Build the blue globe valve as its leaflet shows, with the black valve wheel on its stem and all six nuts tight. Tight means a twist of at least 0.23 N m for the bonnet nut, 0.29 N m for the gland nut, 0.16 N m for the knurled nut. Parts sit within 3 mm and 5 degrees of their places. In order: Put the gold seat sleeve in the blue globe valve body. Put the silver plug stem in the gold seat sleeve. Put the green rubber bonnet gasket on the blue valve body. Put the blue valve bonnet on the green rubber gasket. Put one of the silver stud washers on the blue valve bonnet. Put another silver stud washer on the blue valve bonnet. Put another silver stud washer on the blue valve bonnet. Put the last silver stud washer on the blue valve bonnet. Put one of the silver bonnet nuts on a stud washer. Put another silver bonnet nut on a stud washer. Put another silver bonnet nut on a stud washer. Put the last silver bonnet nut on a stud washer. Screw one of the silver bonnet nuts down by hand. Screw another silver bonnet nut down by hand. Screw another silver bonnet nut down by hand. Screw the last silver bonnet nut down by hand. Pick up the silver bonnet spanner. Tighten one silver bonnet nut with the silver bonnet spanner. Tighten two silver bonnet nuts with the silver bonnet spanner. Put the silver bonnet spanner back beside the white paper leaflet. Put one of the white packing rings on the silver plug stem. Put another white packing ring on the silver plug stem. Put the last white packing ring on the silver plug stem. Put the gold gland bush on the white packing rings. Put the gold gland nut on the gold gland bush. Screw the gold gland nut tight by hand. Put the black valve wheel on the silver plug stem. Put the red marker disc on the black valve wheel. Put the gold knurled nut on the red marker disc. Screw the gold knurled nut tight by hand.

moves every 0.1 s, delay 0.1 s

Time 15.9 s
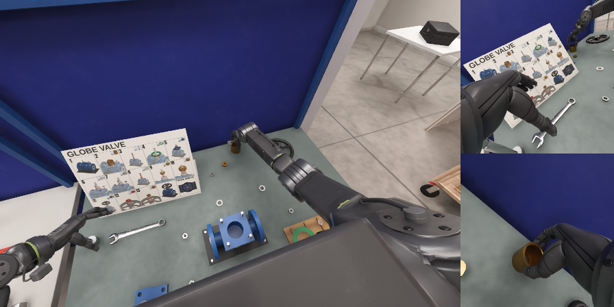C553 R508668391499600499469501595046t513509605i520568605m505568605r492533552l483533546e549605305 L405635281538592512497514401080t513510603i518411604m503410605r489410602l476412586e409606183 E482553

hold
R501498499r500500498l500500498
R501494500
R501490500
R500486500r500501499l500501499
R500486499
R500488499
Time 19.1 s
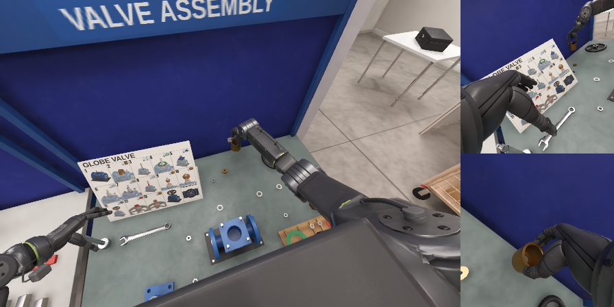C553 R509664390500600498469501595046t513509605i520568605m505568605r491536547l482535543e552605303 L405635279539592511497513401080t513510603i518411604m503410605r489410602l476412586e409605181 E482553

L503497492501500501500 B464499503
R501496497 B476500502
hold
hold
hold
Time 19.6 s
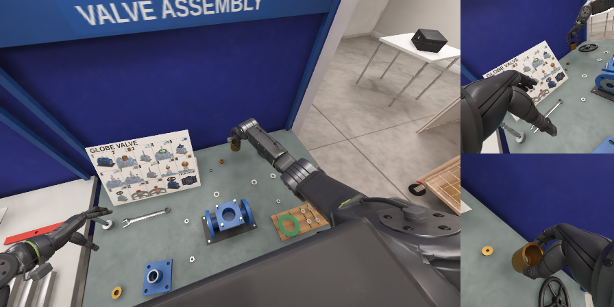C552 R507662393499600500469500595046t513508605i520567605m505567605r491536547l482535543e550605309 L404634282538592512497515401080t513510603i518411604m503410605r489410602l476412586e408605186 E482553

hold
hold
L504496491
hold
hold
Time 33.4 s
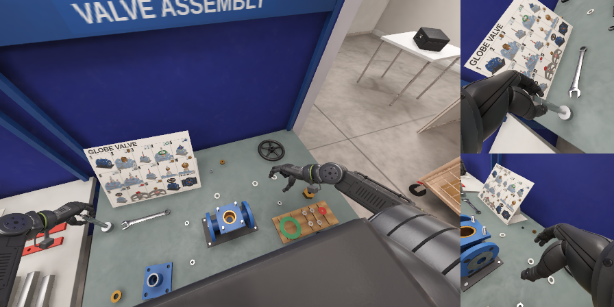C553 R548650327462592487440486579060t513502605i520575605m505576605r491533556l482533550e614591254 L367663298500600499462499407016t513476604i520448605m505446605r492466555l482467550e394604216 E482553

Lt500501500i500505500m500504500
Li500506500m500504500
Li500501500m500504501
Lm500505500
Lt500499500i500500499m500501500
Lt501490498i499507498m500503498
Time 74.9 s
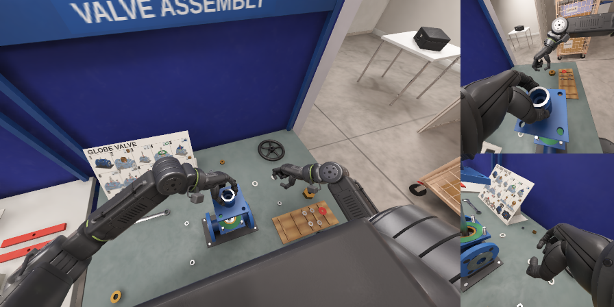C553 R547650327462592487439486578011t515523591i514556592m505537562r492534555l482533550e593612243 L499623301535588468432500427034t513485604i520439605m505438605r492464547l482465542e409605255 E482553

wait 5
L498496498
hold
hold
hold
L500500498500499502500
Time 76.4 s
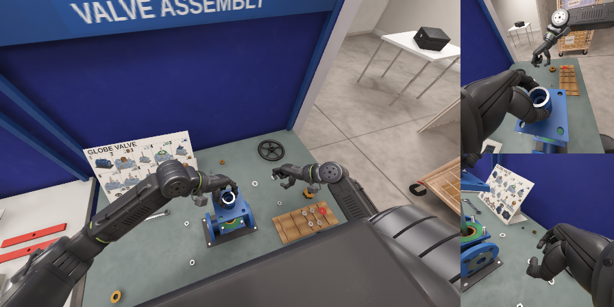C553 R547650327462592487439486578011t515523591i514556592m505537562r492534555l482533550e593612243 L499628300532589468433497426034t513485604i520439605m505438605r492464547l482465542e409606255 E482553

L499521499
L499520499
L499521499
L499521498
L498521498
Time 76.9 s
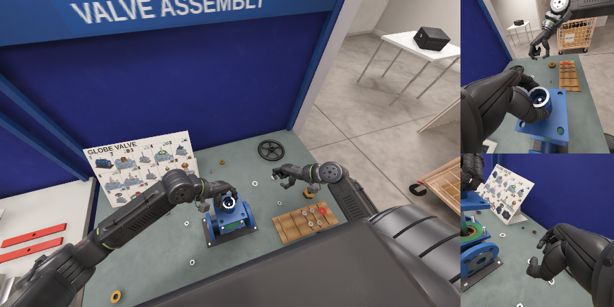C553 R547650327462592487439486578011t515523591i514556592m505537562r492534555l482533550e593612243 L499638301531589468433497426034t513485604i520439605m505438605r492464547l482465542e411609251 E482553

L498520498
L498519499
L499517499
L499514499
L499509499
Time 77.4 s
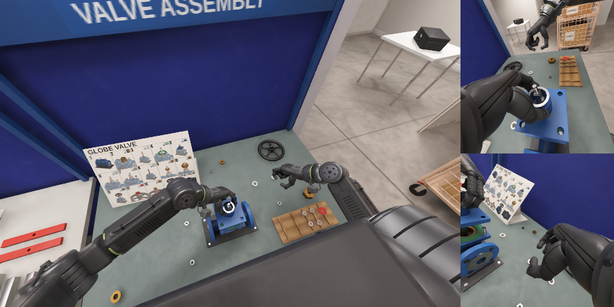C553 R547650327462592487439486578011t515523591i514556592m505537562r492534555l482533550e593612243 L499649300531589468433497426034t513485604i520439605m505438605r492464547l482465542e412611249 E482553

L499504499
L499500499
hold
hold
hold
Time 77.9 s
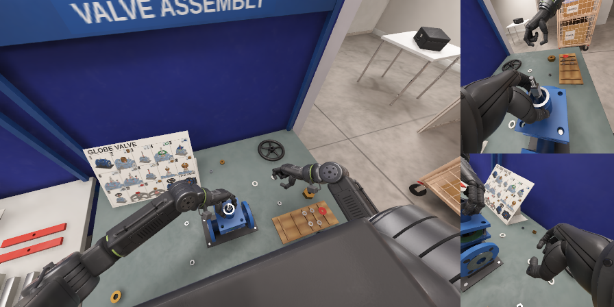C553 R547650327462592487439486578011t515523591i514556592m505537562r492534555l482533550e593612243 L499652300531589468433497426033t513485604i520439605m505438605r492464547l482465542e413612248 E482553

hold
hold
L499498499500499500500
L499500499
L499501499500499501500
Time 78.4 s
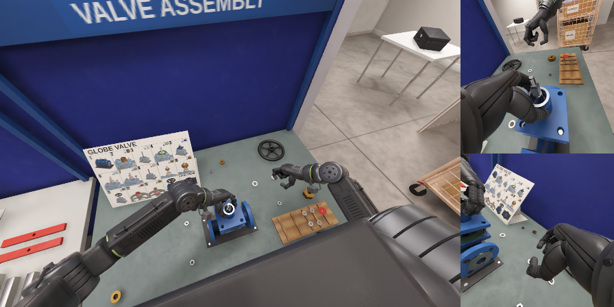C553 R547650327462592487439486578011t515523591i514556592m505537562r492534555l482533550e593612243 L499653300532589468433497426033t513485604i520439605m505438605r492464547l482465542e413612248 E482553

L499502499
L499503499
L499503499
L499503499
L499503499
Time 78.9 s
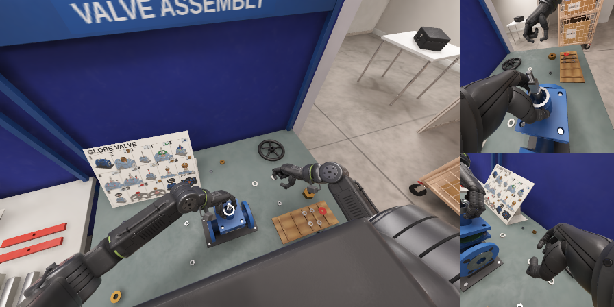C553 R547650327462592487439486578011t515523591i514556592m505537562r492534555l482533550e593612243 L499655301531590468434496425034t513485604i520439605m505438605r492464547l482465542e414612247 E482553

L499503499
L498503499
L498503499
L499503499
L499503499
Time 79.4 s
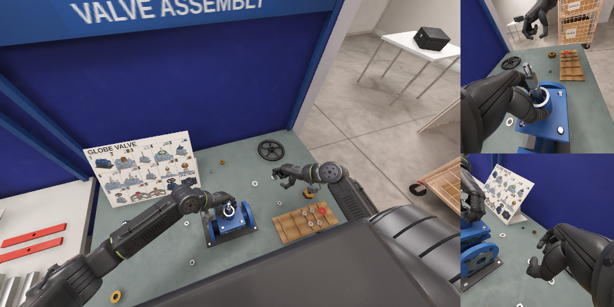C553 R547650327462592487439486578011t515523591i514556592m505537562r492534555l482533550e593612243 L499658301531590468434496425034t513485604i520439605m506438605r492464547l482465542e414613247 E482553

L499503499
L499505498t503477494i498511498m500511497
Lt501500500i500501500m500501500
Lt500501500i500499500m500499500
Lt500501500i500499500m500499500
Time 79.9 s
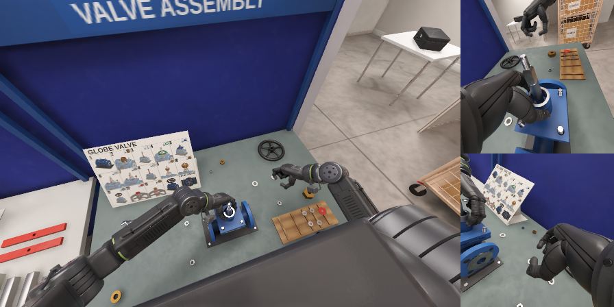C553 R547650327462592487439486578011t515523591i514556592m505537562r492534555l482533550e593612243 L499661301531590469434497425037t513486605i520438605m505437606r492464547l482465542e415614247 E482553

L500499499t500501500i500498500m500498500
Lt500502500i500498500m500498500
L499500499t500507499i500492500m500492499r500501503l500501503
Lt500504500i500494500m500495500
Lt500502500i499498500m500498500r500502506l500501505
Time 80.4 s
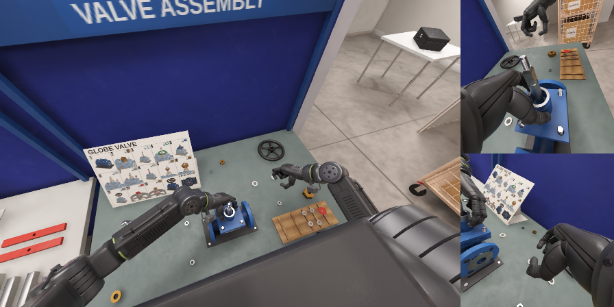C553 R547650327462592487439486578011t515523591i514556592m505537562r492534555l482533550e593612243 L499661301531590468434497425048t513491604i521431605m505431605r492465548l482466544e415614247 E482553

Lt500499500m500502500l500501502
Lt500498500r500500503l500500501
Lr500500503l501501503
Lr500500502l500500501
Ll500500501
Ll500500501
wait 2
L500499499e504503496
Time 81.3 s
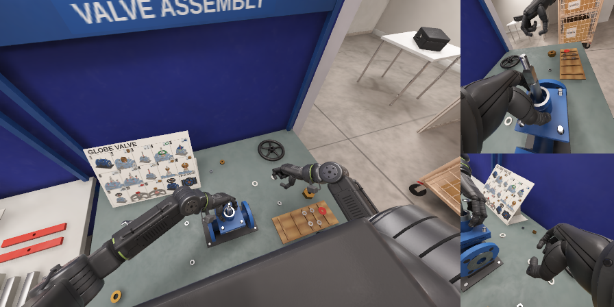C553 R547650327462592487439486578011t515523591i514556592m505537562r492534555l482533550e593612243 L499661301531590468434496425047t513491604i520431605m505431606r492466555l482467549e415614247 E482553

Le513512486
Le524519477
Le532523472
Le537522471
Le540519473
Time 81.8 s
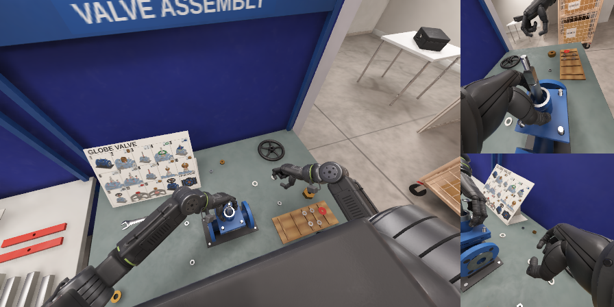C553 R547650327462592487439486578011t515523591i514556592m505537562r492534555l482533550e593612243 L499661301531590468434497425047t513490604i520431605m505431606r492466555l482467550e422619241 E482553

L492495504
L483488511e498498504
L469483519
L457482521
L448484508502495500500
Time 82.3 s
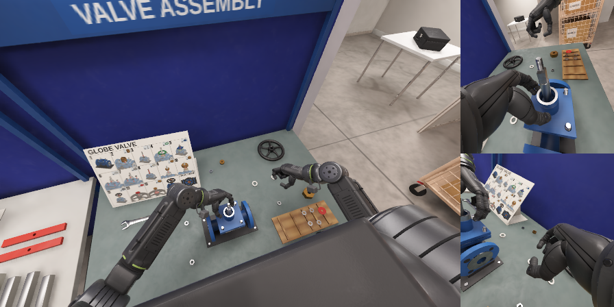C553 R547650328462592487439486578011t515523591i514556592m505537562r492534555l482533550e593612244 L494658304531590468434497425047t513490604i520431605m505431606r492466555l482467550e427622237 E482553

L445486488503490500500
L445488471504486500500
L446489462505484500500
L447489460505483500500
L448490460504484500500
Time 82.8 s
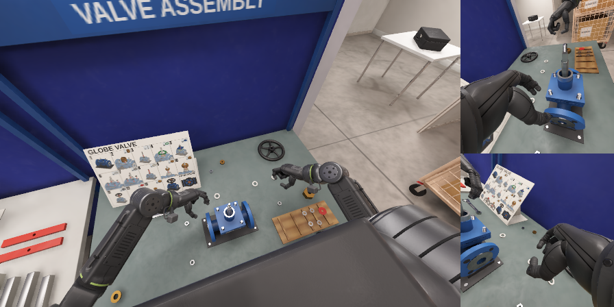C553 R547650327462592487440486578011t515523591i514556592m505537562r492534555l482533550e593612243 L471652301535591478446500416047t513490604i520431605m505431606r492466555l482467550e413618223 E482553

L448490461504484500500
L448491461504484500500e474464436
L448490460504484500500e477458437
L448490459504484500500
L449490460505484500500
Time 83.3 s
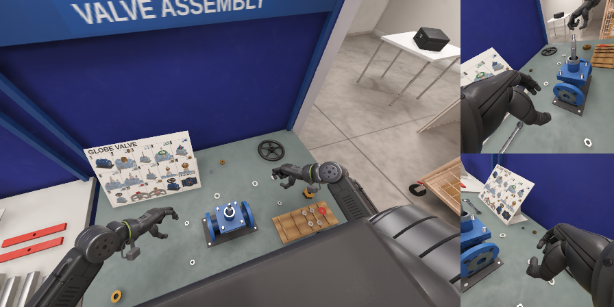C553 R547650328462592487439486578011t515523591i514556592m505537562r492534555l482533550e594612244 L448647285539592493469507405047t513490604i520431605m505431606r492466555l482467550e400605195 E482553

L449491461505484500500e493448446
L449491461504485500500e500449451
L448491461503486501500e509455454
L448491462502490501500e520469459
L447491462e535491463
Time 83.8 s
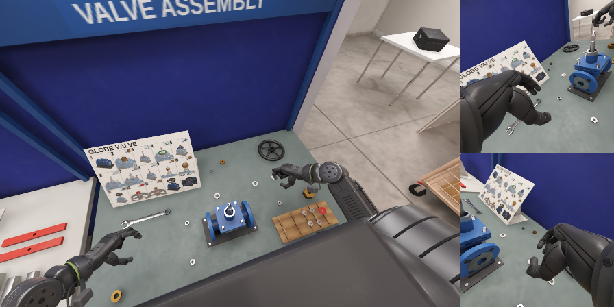C553 R547650328462592487439486578011t515523591i514556592m505537562r492534555l482533550e594612244 L425643269539591509491513401046t513490604i520431605m505431606r492466555l482467550e396582173 E482553

L447491462e544509469
L447491461e545521479
L448490461e539526489
L448491462e531527498
L452492464e517519503
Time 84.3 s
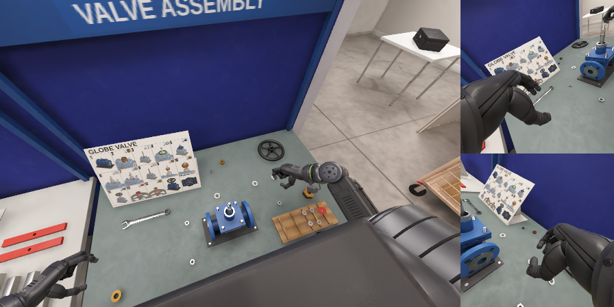C553 R547650328462592487439486578011t515523591i514556592m505537562r492534555l482533550e593612244 L402639253538592512496515401046t513490604i520431605m505431605r492466555l482467550e413585161 E482553

L456493468
L464494474
L472495480
L482497486
L490498492
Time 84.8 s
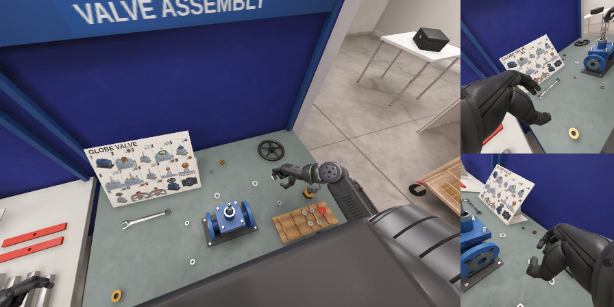C553 R547650328462592487439486578011t515523591i514556592m505537562r492534555l482533550e594612244 L384636240539591512496515401046t513490604i520431605m505431605r492466555l482467550e416589162 E482553

hold
hold
hold
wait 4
L501500501
L502501501
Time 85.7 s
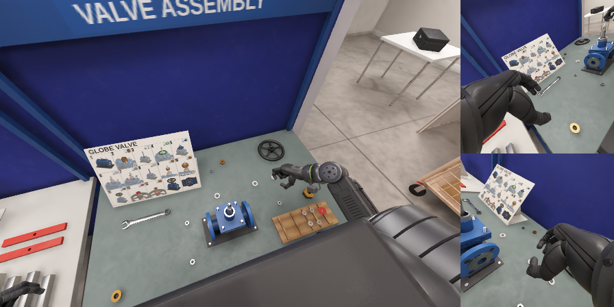C553 R547650328462592487439486578011t515523591i514556592m505537562r492534555l482533550e594612244 L381635238539592512496514401046t513490604i520431605m505431605r492466555l482467550e415589162 E482553

hold
hold
hold
R512508497500493499500t499496500i499503500 L500499500
R525518493500486498500
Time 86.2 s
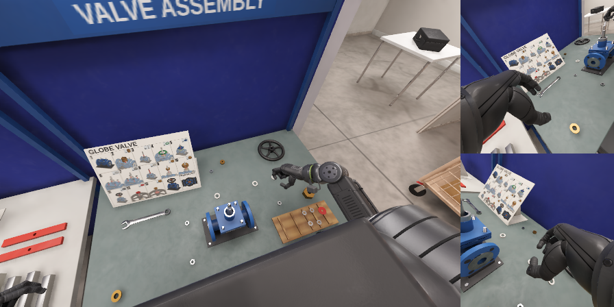C553 R547650328462592487439486578011t514523591i514556592m505537562r492534555l482533550e594612244 L381636238539592512496514401046t513490604i520431605m505431605r492466555l482467550e415589162 E482553

R539528489499478496500i500503500
R547534486499474496500t500499500e525480523
R551537485499471495500e531472531
R552538485499470495500e530469538
R551540485499470494500e521474543
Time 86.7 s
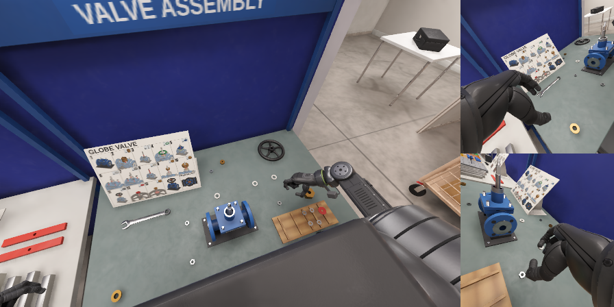C553 R565664322474593475415490552016t514519591i514559592m505537562r492534555l482533550e602605251 L381635238539591512496514401046t513490604i520431605m505431605r492466555l482467550e415589162 E482553

R548543486499471494500e509482545
R540545488499472494500e497492546
R531545490499475494500e487500544
R520539494499481495500e482505537
R511531497500487497500e482507528
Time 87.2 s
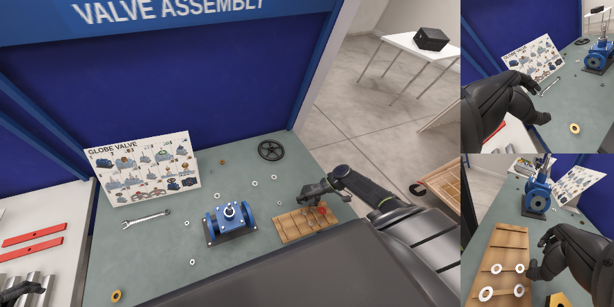C553 R583683316493594466401498513016t514519591i514560592m505537562r492534555l482533550e605599270 L381635238539592512496514401046t513490604i520431605m505431605r492466555l482467550e415589162 E482553

R504520499500493498500e487505518
R502511499e493502510
hold
hold
hold
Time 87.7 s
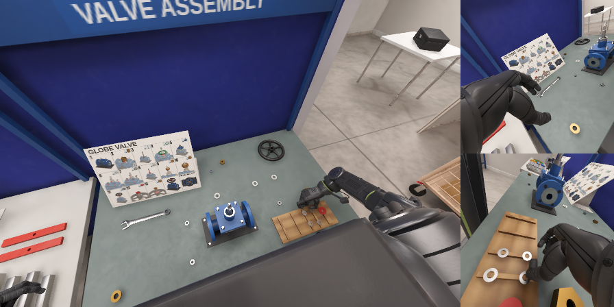C553 R586690315498594466400500504016t514519591i514560592m505537562r492534555l482533550e599601279 L381635238539592512496514401046t513490604i520431605m505431605r492466555l482467550e415589162 E482553

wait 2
R498507494
R497515489
R497519489
R499517494
R499511498
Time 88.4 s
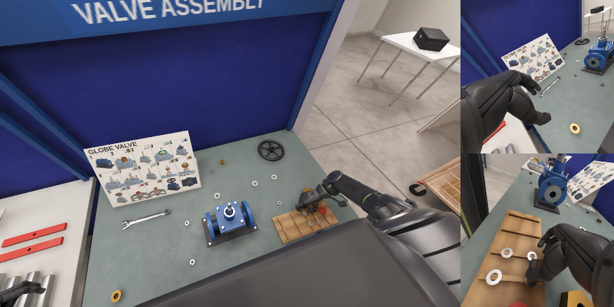C553 R585694312498594466400500504016t514519591i514560592m505537562r492534555l482533550e597603278 L381635238539592512496514401046t513490604i520431605m505431605r492466555l482467550e415589162 E482553

R500505500501499499500
hold
hold
R500500500500500500500
Rt500503500i500497500
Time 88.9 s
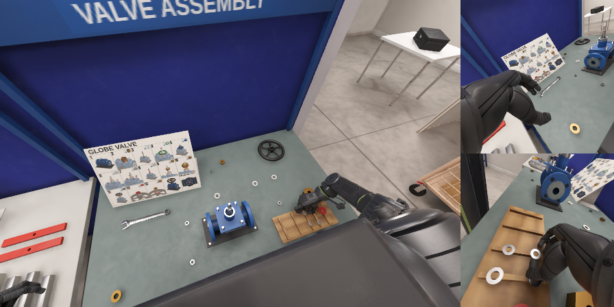C553 R585697312499594466400500504016t514519591i514560592m505537562r492534555l482533550e595605279 L381635238539592512496514401046t513490604i520431605m505431605r492466555l482467550e415589162 E482553

Rt501505500i501495500
Ri501495500
Ri500495500
Rt500502500i500495500
Ri500495500
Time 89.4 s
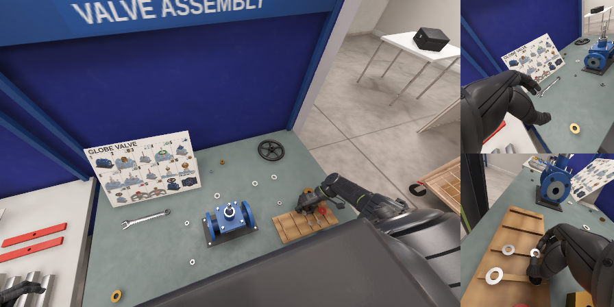C553 R585697312499594466400500504009t515524591i515554592m505537562r492534555l482533550e595605279 L381635238539592512496514401046t513490604i520431605m505431605r492466555l482467550e415589162 E482553

Rt499499499i500499499
Rt500501498i501498498
Rt500503498i501497498m500500498r500500498l500500498
Rm500500497
Rt500504499i500495499r500500497l500500498
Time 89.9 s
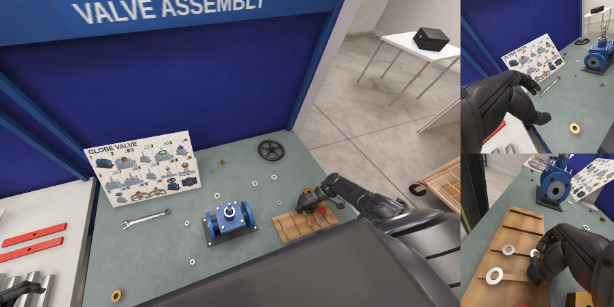C553 R585697312499594466400500504007t514524590i515551591m506537562r492534555l482533550e595605280 L381635238539592512496514401046t513490604i520431605m505431605r492466555l482467550e415589162 E482553

Rm500500497l500500498
R500499499t500502499i500497499r500500498
R500494499t501503499i501496499m500500497r500500498l500500498
R500487499t501502499i501497499
R500477500501496499500r500501499l500501499
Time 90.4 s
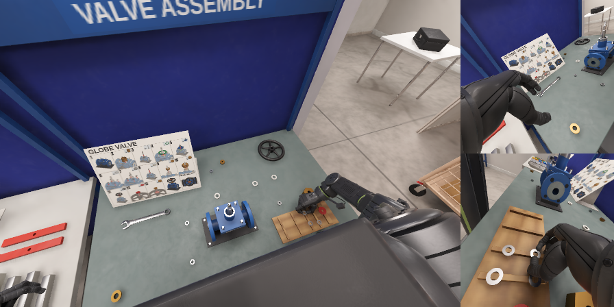C553 R585696312499594466400500504007t515525591i515551592m506537557r492533551l482533546e596604279 L381635238539592512496514401046t513490604i520431605m505431605r492466555l482467550e415589162 E482553

R499469499502491498500i500497498
R490463495503486497500t500503499i500496498r500501499
R480462490504482496500t500504498m500500499l500500499
R468466485504479496500t500505498i501495498m500501498r500501498
R460472481504478496500i501494497l500500498
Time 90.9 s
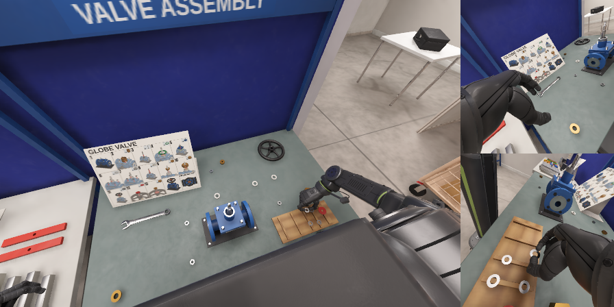C553 R582683311508595470401505489007t515525591i515551592m506537556r492535550l482534545e607594274 L381635238539592512496514401046t513490604i520431605m505431605r492466555l482467550e415589162 E482553

R454478479504478496500t500506497m500501498
R452481478504479496500r499501499l500501499
R451483478504479495500i502493496
R451484478504478495500r500501499e491507510
R451485478504478495500e488508516
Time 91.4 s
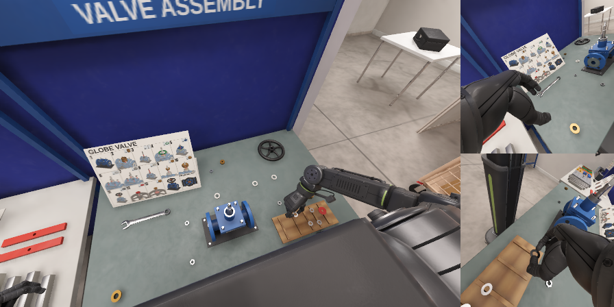C553 R563673303524596482410514458007t515525590i515551592m506538553r491536548l482535543e611589275 L381635238539592512496514401046t513490604i520431605m505431605r492466555l482467550e415589162 E482553

R452485479505478496500i500494497e485507523
R452485479505479496500t500504498e481508527
R452485478504479496500t500505498e475510531
R452485478504479495500e468513533
R452486478504478495500e462512537
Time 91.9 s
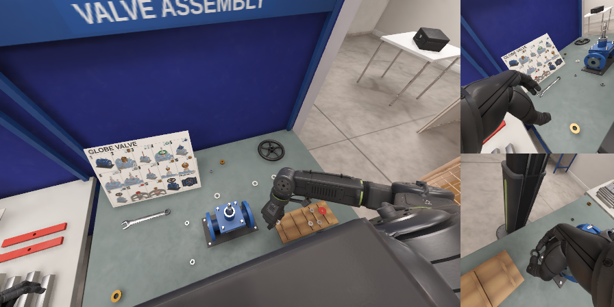C553 R542667294534594499430525432007t516525591i515551592m506538553r492536547l481535543e604593284 L381635238539592512496514401046t513490604i520431605m505431605r492466555l482467550e415589162 E482553

R452486478504478495500e454507544
R452486478504478495500e444499552
R452486481504479495500t499506497i501493496e433492555
R452488484504479495500e424487552
R452491490504479495500e419484544
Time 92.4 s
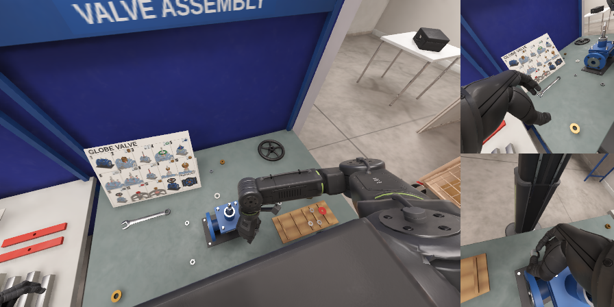C553 R521661285539590518459535416007t515525591i515551592m506538553r492536547l481535543e582595304 L381635238539592512496514401046t513490604i520431605m505431605r492466555l482467550e415589162 E482553

R453495496504480495500e418483533
R458499503504481496500e425481523
R463503509503484496500e434479516
R471507511503487497500e447482509
R477510511502491499500e458485504
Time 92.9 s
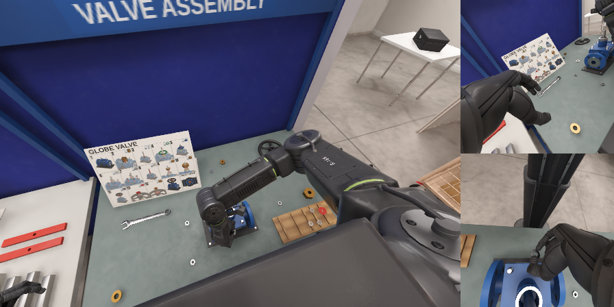C553 R501659285538586535488542410007t515525591i515551592m506538553r492536547l481535543e549588319 L382636238539591512496514401046t513490604i520431605m505431605r492466555l482467550e416589162 E482553

R485511507501495500500e472491501
R491510504e482494500
R496507502e489496500
R499504501t500503498i501495497e492495501
Rt500502499i501496498m500500501r500499500
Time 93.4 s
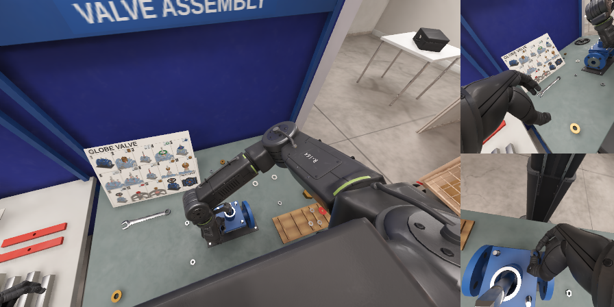C553 R494663288536584540497544410007t515525591i515551592m506538553r492536547l481535543e536583320 L382635238539591512496514401046t513490604i520431605m505431605r492466555l482467550e416589162 E482553

Rm500499502r500499501l501499501
Rt499502499r500499502
Rm500499502l501499502
hold
hold
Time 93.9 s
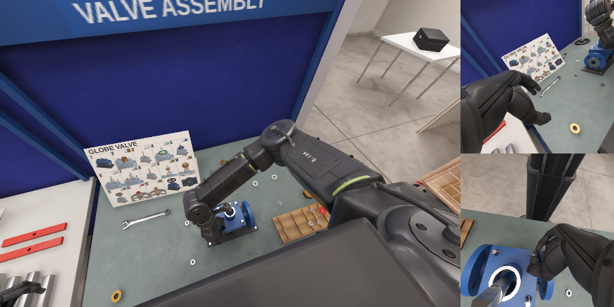C553 R494664288536584540496544410007t515525591i515551592m506537555r492535549l482534544e535582320 L382635238539591512496514401046t513490604i520431605m505431605r492466555l482467550e416589162 E482553

hold
hold
R502500500
hold
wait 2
R502501500500498503500
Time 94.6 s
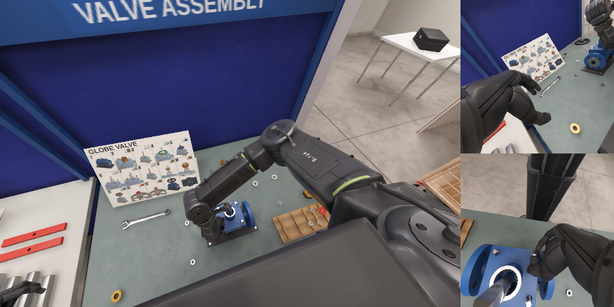C553 R494664289536584540496544410007t515525591i515551592m506537556r492535549l482534545e535582320 L382635238539591512496514401046t513490604i520431605m505431605r492466555l482467550e416589162 E482553

R502503500500497505500
R502504500500497505500
R502504500
R502503500
R501502501
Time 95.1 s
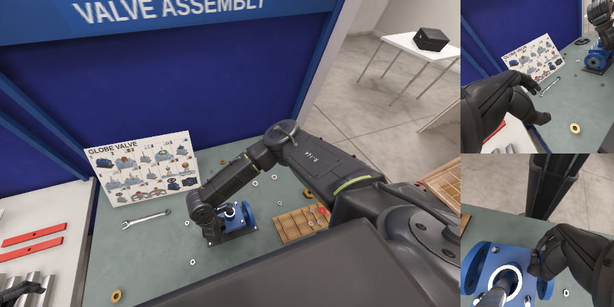C553 R494665289530586541497544410007t515525591i515551592m506537556r492535549l482534545e537582320 L382635238539591512496514401046t513490604i520431605m505431605r492466555l482467550e416589162 E482553

R501501501
R501500502499500500500
R501500501497500500500
R501500501494500501500
R501501501490500501500t500502499
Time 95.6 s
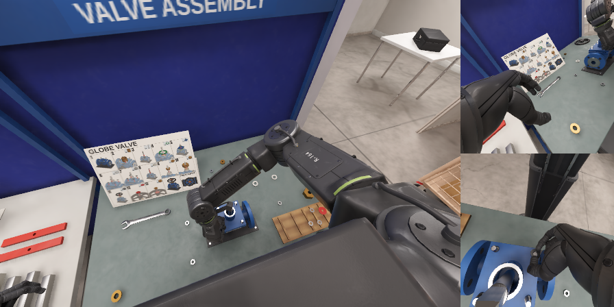C553 R494666290530587539497542409007t515525591i515551592m506537556r492535549l482534545e537583320 L382635238539591512496514401046t513490604i520431605m505431605r492466555l482467550e416589162 E482553

R502501502488500501500
R502501502485500501500
R502501501484501500500t500503499i500495497m500501499l500500499
R501501501483500500500t500504499i501494497r500500499l500501499e503502499
R501501500483500501500t500505498m500501498r500501498e499500500
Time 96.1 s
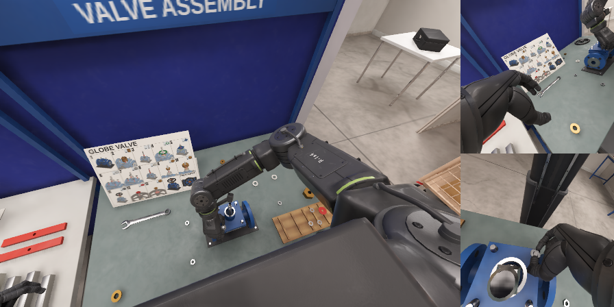C553 R494666289530593520496522403007t515525591i515551592m506537555r492535549l482534545e541585320 L382635238539591512496514401046t513490604i520431605m505431605r492466555l482467550e416589162 E482553

R501502500483500501500t500504498l500501499
R501503500484500501500i501496498e498503498
R501502500489500501500t500501499i500499499m500500501r500499500
Rt500499500i500501500r500499501l500499501
Rt500498500
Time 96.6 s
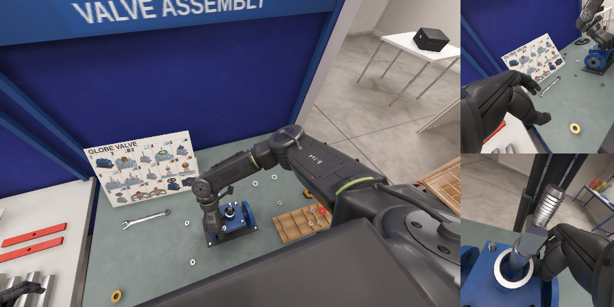C553 R494667289528596499496500400007t515525591i515551592m506538554r492535548l482535543e541586319 L382635238539591512496514401046t513490604i520431605m505431605r492466555l482467550e416589161 E482553

Rt500497500i500502500
Rt499495500i499507500m500499503r500500502l501499502
Rt499498500m500499504r500500503l500499503
Rm500500505r500500503l500499503
Rm500500504r499500503l500500503
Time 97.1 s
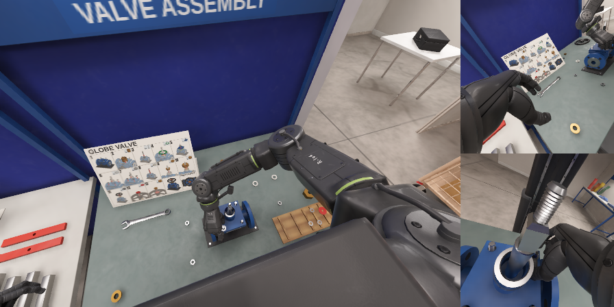C553 R494667289528596498496499400015t514520591i514558592m506537558r492535551l482533547e540586319 L382635238539591512496514401046t513490604i520431605m505431605r492466555l482467550e416589161 E482553

Rm500500503l501499502
Rr500500502l500500501
Rl500500501
Rm500500501
Rr500499501
R502498498t500499500i500501500
R504489491500501500500
R507481482500503500500r500500501
